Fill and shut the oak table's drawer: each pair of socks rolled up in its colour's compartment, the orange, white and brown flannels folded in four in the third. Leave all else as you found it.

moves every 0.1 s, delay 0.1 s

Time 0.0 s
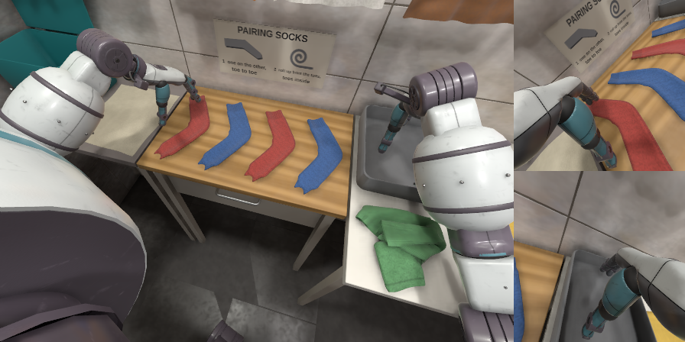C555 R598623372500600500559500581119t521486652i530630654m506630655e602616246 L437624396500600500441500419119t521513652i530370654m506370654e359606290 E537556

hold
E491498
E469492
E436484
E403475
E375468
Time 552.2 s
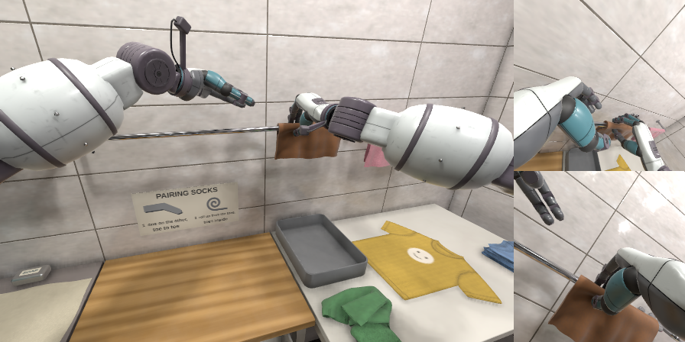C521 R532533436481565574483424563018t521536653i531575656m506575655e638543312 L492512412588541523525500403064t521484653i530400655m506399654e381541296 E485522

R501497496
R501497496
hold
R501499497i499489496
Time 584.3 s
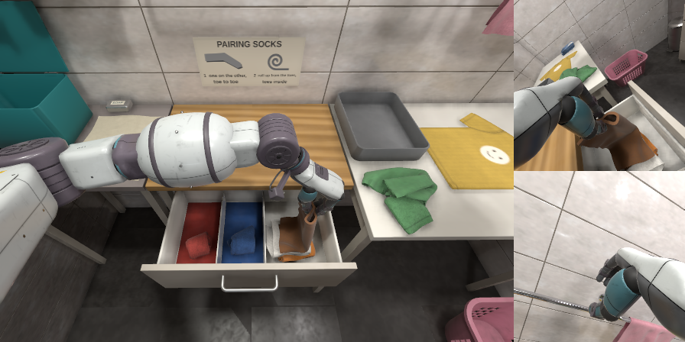C551 R612493411489585552516450585052t522522653i530594655m506594654e659517269 L538634326500600500400500504000t522457654i530435655m506437654e399585316 E500552

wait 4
L500503500
L501507500500499500500
L502511500
L502512500
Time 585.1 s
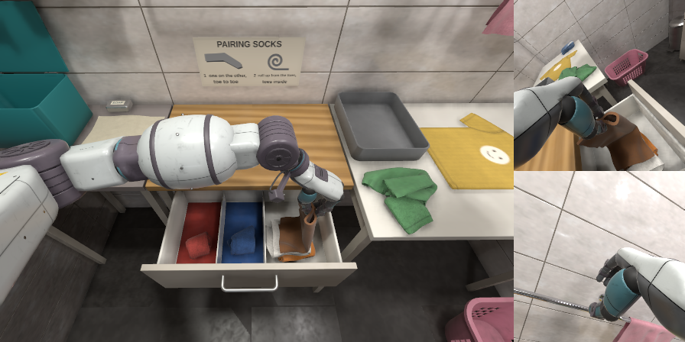C551 R612493410489585552516450585052t522522653i530594655m506594654e659517269 L538637326500600500400500503000t522457654i530435655m506437654e400586316 E500552

L502514500
L502514500500499500500
L501514500e500504498
L500514501500499499500
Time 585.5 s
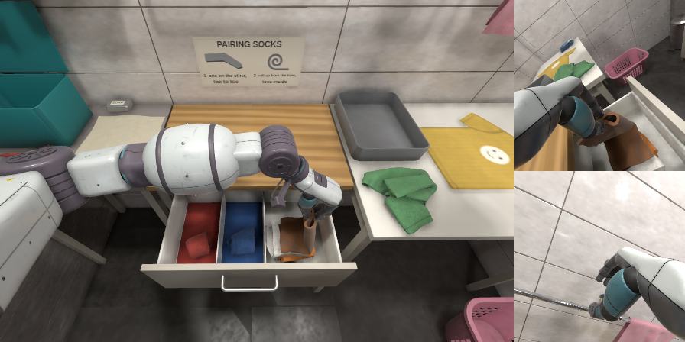C551 R612493410489585552516450585052t522522653i530594655m506594654e659517269 L539642326500600500400500502000t522457654i530435655m506437654e400589315 E500552

L499514501
L499514500
L498514500500499499500
L498514500
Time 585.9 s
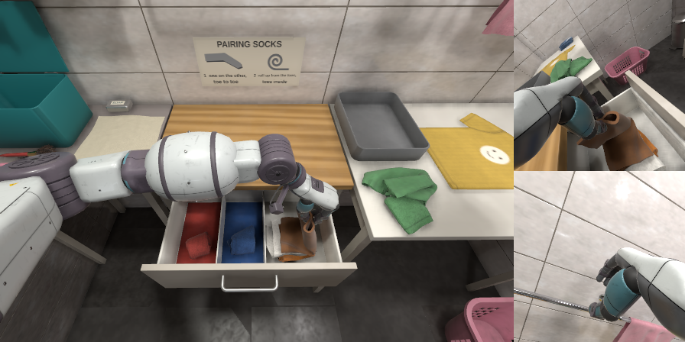C551 R612493411489585552516450585052t522522653i530594655m506594654e659517269 L538648326501600500400501501000t522457654i530435655m506437654e400592312 E500552

L497514500
L497514501500500499500
L496514501
L496513500500499499500
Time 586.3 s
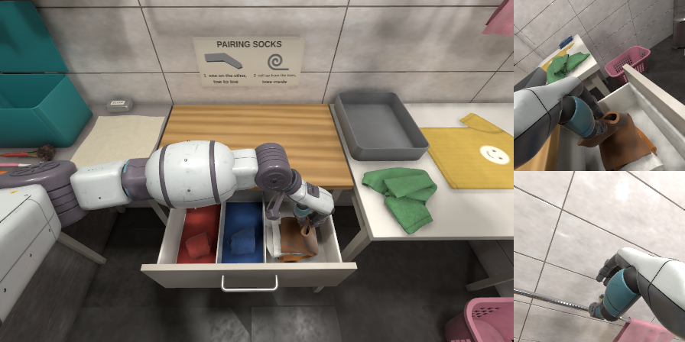C551 R612493411489585552516450585052t522522653i530594655m506594654e659517269 L537654326502600500400502501000t522457654i530435655m506437654e398595310 E500552

L495513500501499498500
L494513500
L493512500500500499500
L493512500500500499500
